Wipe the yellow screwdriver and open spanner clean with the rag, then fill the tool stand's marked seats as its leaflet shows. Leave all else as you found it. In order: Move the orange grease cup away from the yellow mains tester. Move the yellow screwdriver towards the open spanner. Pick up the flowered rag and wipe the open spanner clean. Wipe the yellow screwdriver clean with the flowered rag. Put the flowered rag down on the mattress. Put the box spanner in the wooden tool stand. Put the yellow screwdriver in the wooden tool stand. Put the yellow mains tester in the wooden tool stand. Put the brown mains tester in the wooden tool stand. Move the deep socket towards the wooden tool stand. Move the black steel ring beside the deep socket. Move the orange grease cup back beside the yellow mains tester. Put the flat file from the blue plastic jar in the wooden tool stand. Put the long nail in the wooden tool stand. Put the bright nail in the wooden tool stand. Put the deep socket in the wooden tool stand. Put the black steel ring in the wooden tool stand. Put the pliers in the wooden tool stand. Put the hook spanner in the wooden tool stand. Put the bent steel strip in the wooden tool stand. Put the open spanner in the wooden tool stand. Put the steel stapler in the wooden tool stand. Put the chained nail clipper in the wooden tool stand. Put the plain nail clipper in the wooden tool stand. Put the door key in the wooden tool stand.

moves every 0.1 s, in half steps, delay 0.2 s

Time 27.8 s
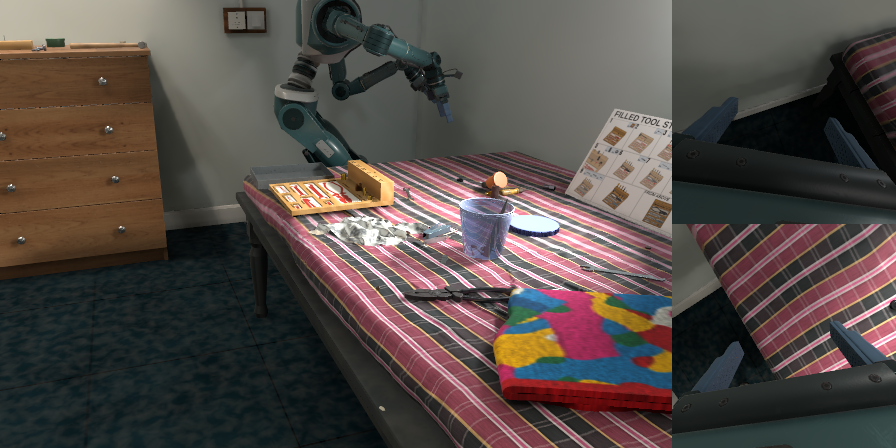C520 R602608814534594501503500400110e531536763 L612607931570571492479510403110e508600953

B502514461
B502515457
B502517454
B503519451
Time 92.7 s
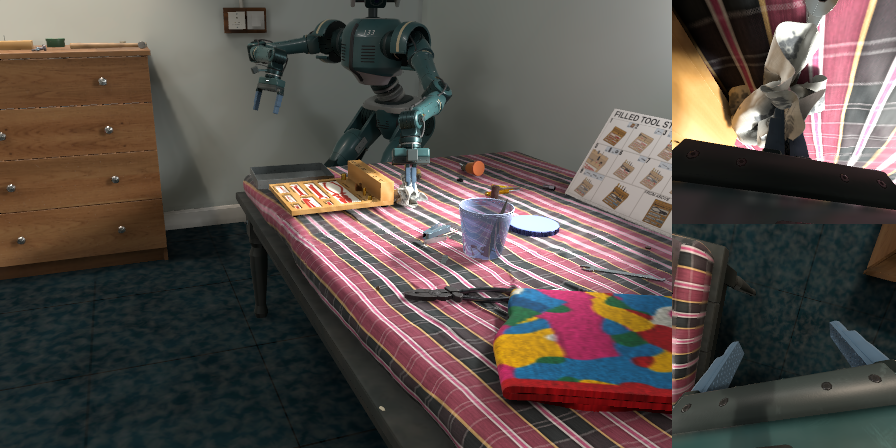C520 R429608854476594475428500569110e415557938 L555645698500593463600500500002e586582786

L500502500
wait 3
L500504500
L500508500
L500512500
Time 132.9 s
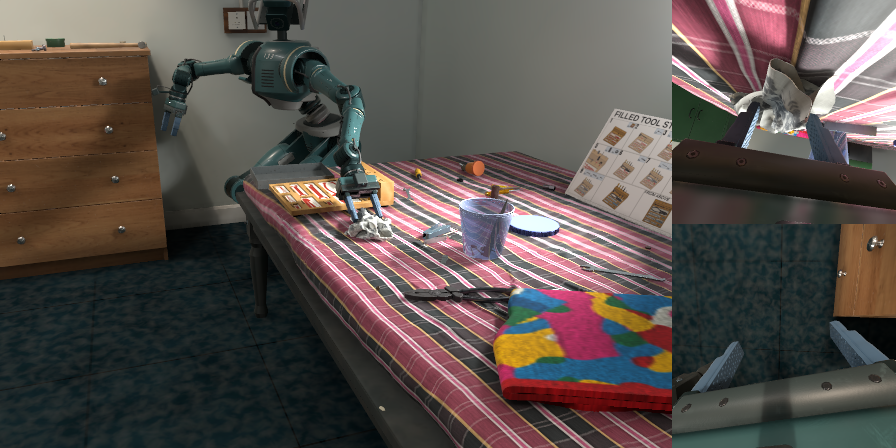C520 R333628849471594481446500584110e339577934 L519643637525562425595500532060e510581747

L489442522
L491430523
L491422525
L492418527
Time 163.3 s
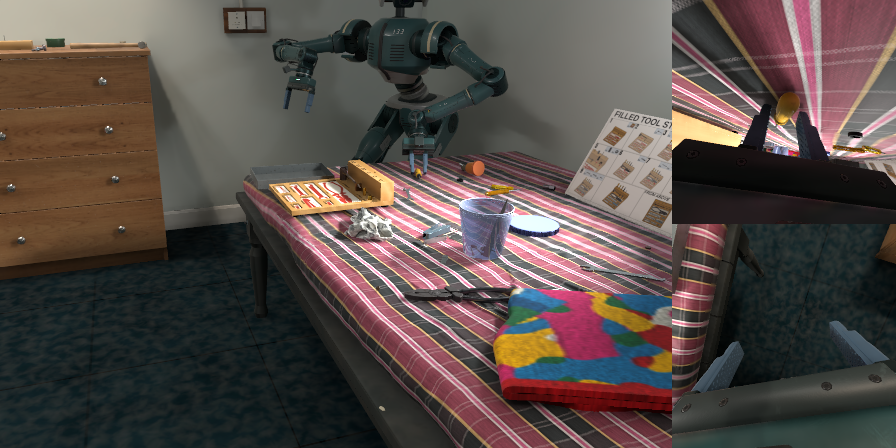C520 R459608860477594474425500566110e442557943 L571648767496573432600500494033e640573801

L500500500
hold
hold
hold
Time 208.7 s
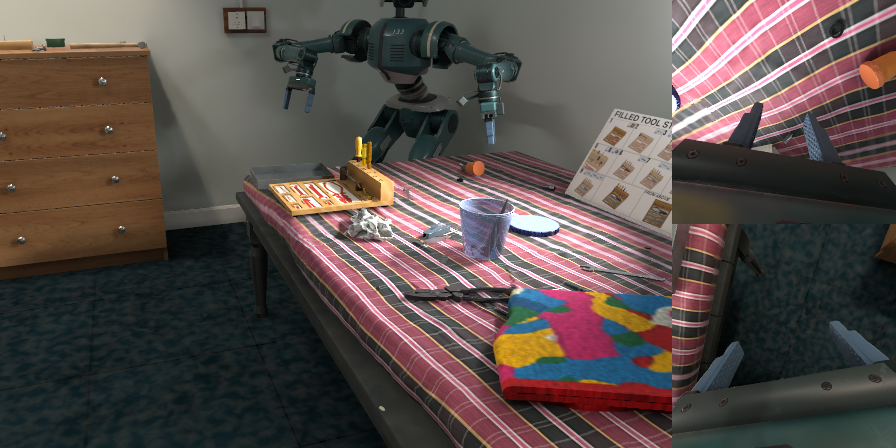C520 R459608860477594474425500566110e442557943 L630613732519597486537506593056e656556808

L594552505487522462500
L579574501481524465504
L567590499478524467500
L555592499480524471500
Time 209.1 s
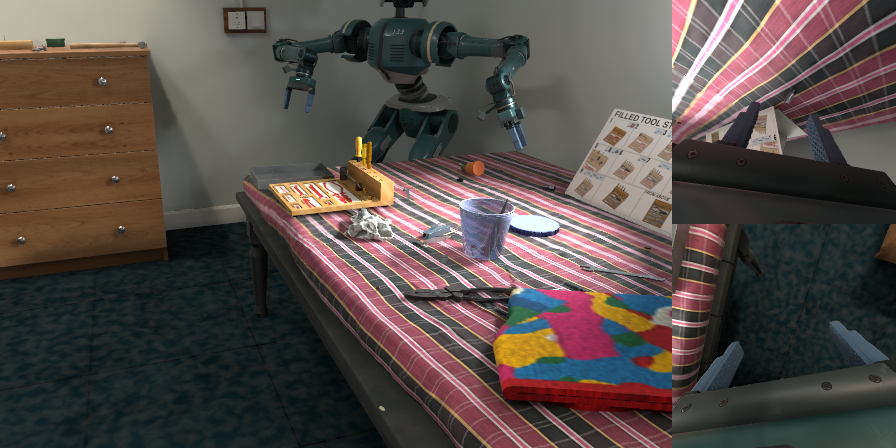C520 R459608860477594474425500566110e442557943 L651620734541588475551501586060e660545810

L530562500486516482500
hold
hold
hold
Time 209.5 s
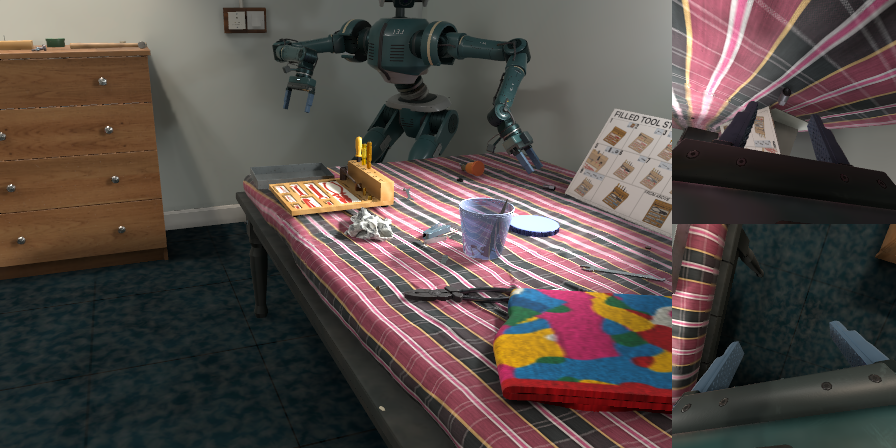C520 R459608860477594474425500566110e442557943 L663637734552574456565500576064e660549811

L511512493500500500483
L522522487500500500467
L524526483
L523524483
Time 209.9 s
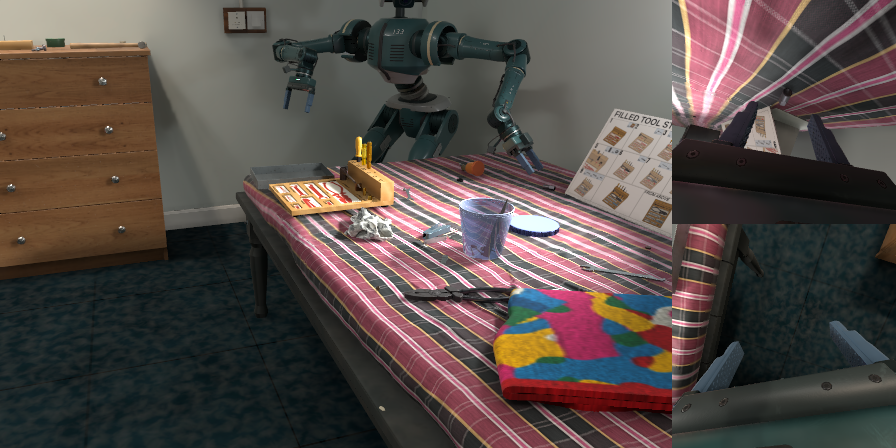C520 R459608860477594474425500566110e442557943 L663638733552573456565500576064e660551811

L518522486
L516520488
L516518486
L514518488
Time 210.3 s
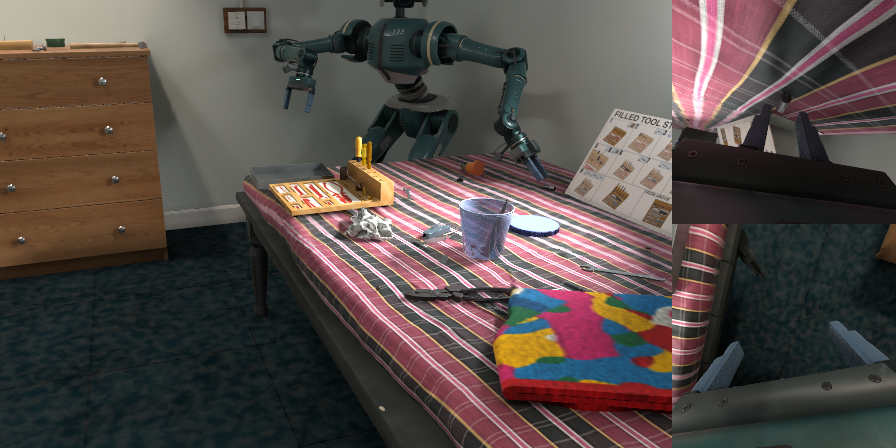C520 R459608860477594474425500566110e442557943 L669644729552573456565500576031e659559811

L509512493
hold
hold
hold
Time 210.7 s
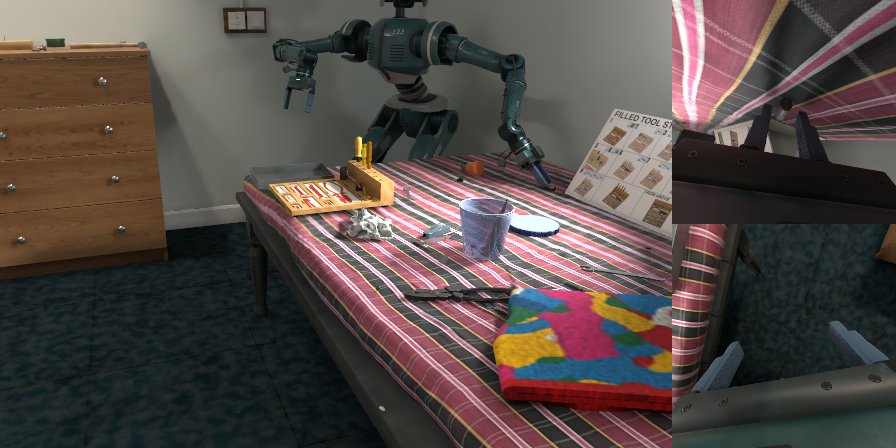C520 R459608860477594474425500566110e442557943 L671647727552573456565500576031e657563811

L500502500
L500508500
L500512500
L500512500
L500510500
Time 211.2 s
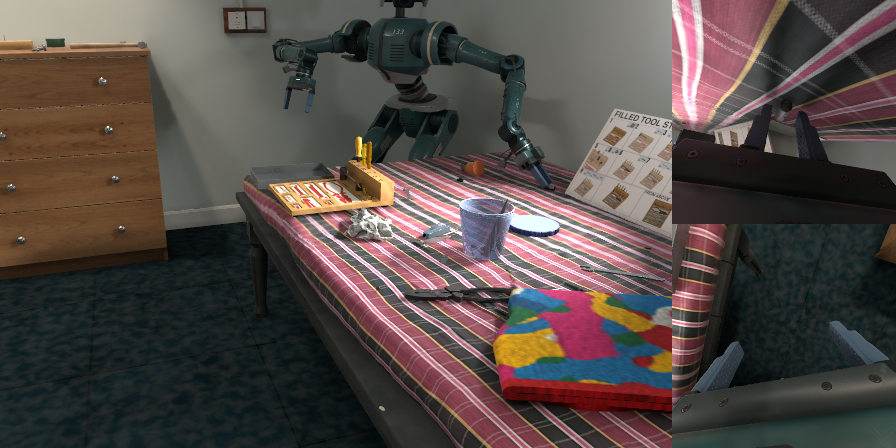C520 R459608860477594474425500566110e442557943 L671648727552573456565500576031e657564811

L500500500
hold
hold
hold
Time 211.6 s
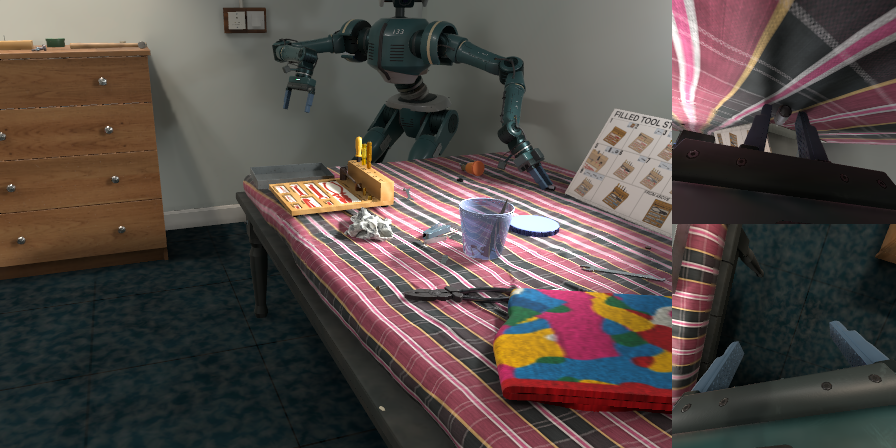C520 R459608860477594474425500566110e442557943 L671649727552573456565500576031e657565811

hold
hold
hold
L500502502500500500469
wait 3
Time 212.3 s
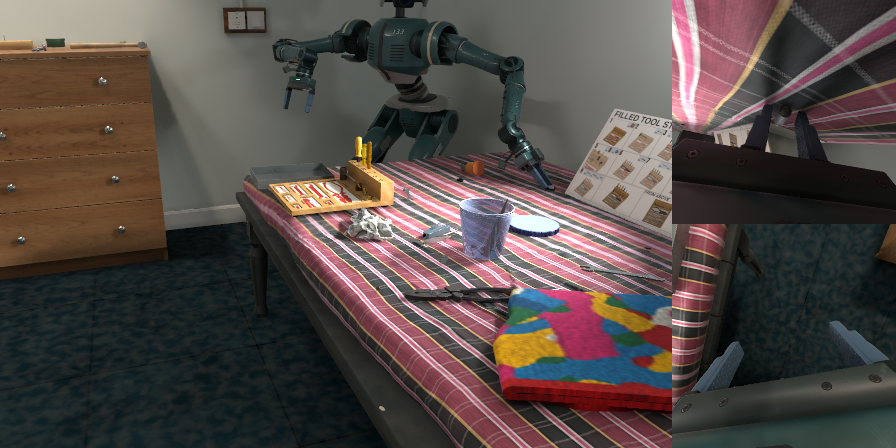C520 R459608860477594474425500566110e442557943 L671649727552573456565500576025e657565811

hold
hold
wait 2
L498468498
L492434499500498502500
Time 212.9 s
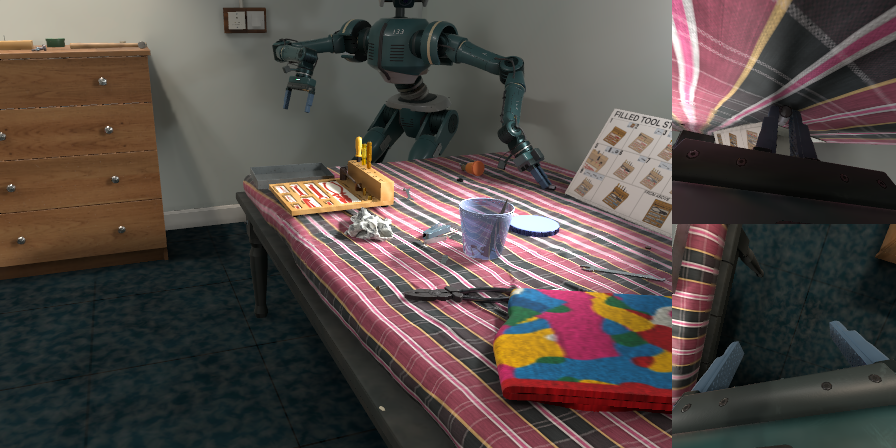C520 R459608860477594474425500566110e442557943 L671649727552573456565500576014e657564811

L468416510
L438424524500496500500
L415444533
L398468539500494500500
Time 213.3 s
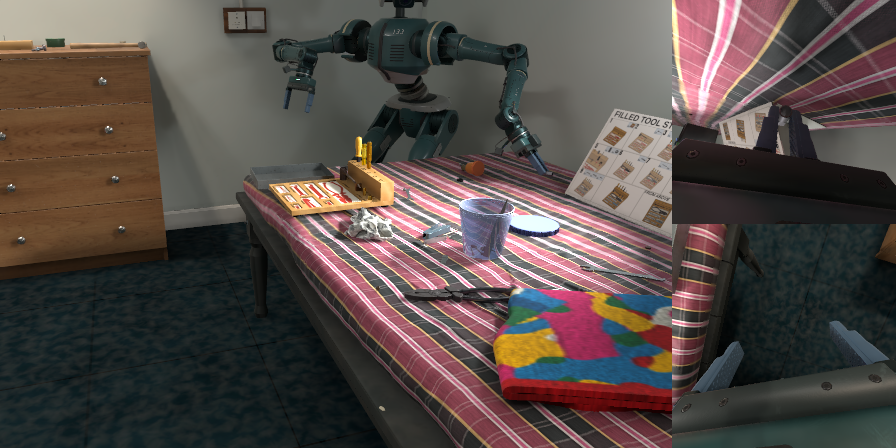C520 R459608860477594474425500566110e442557943 L664634730552573456564501577014e660550811

L387486541500494500500
L383496543502494500500
L381500542500494500500
L381502542500494500500
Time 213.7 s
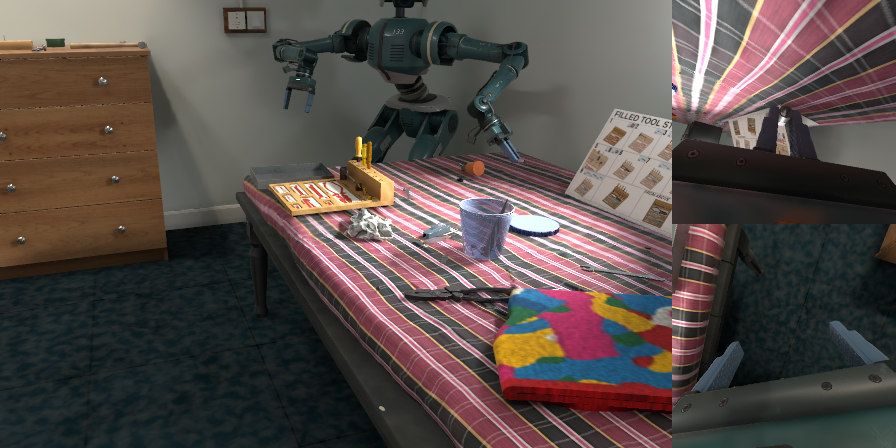C520 R459608860477594474425500566110e442557943 L643629737553573458561501579014e659552810

L383502545500494500500
L383502545500494500500
L383502543500496498500
L385502541500496498500
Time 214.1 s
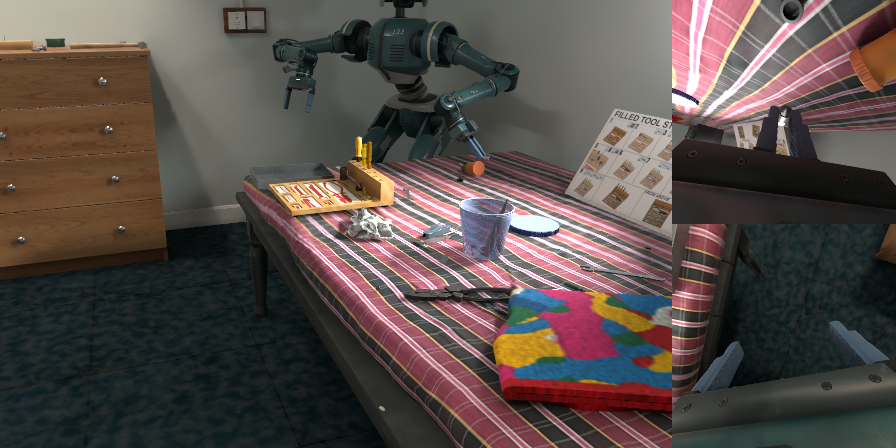C520 R459608860477594474425500566110e442557943 L617629747555574460558501582014e651570808

L400502537500496500500
L415502531500496500500e436516479
L421502530e441476462
L417502533502496502500e432452450
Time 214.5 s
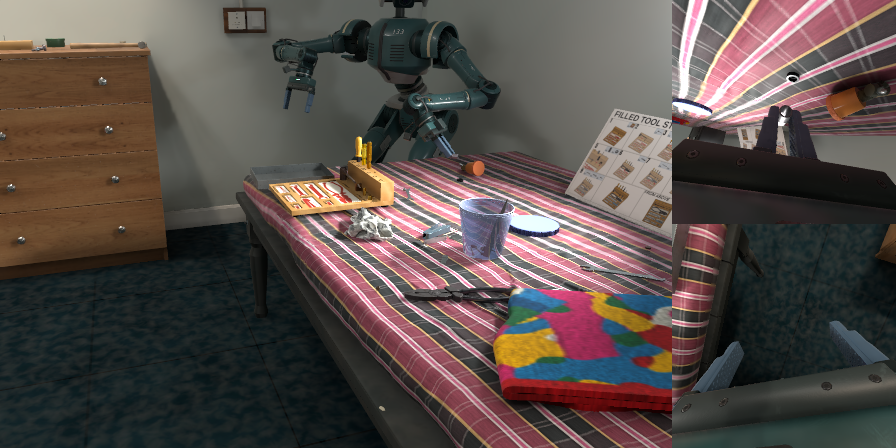C520 R459608860477594474425500566110e442557943 L591629756557573462555500584014e631585803

L408502536502494502500e419450455
L400500537e402456462
L392500540502496500500e390466475
L385500543502494500500e382476490
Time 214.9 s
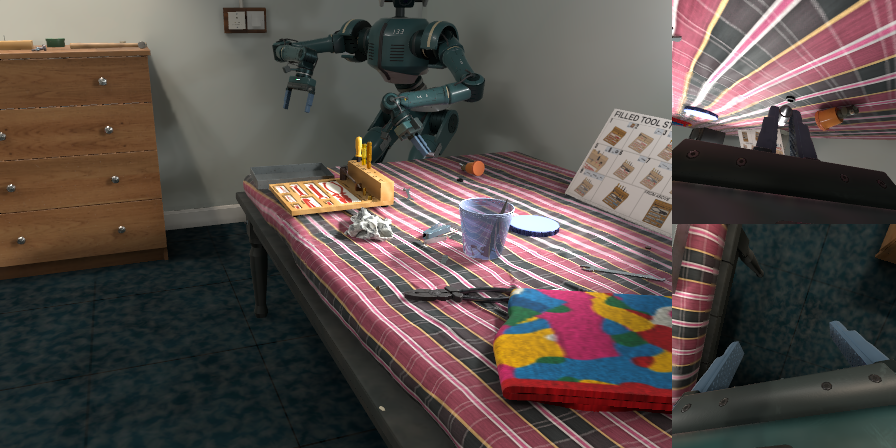C520 R459608860477594474425500566110e442557943 L574629763558573464553501585014e618577795

L383502545500494500500e378486506
L385516543500496502500e377490518
L391536542500496502500e381484528
L415552533500496500500e394488536
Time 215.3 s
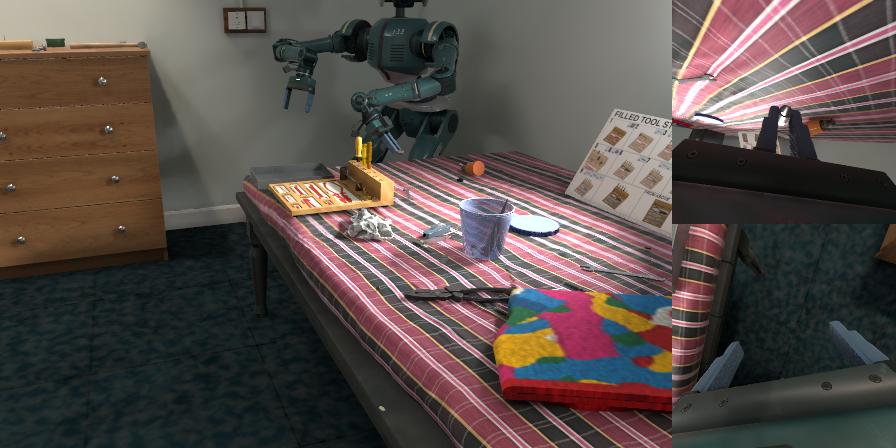C520 R459608860477594474425500566110e442557943 L546631773560573466549500587014e586571794

L443564520e424512540
L470564510e457528535
L489554505500500502500
L498534502
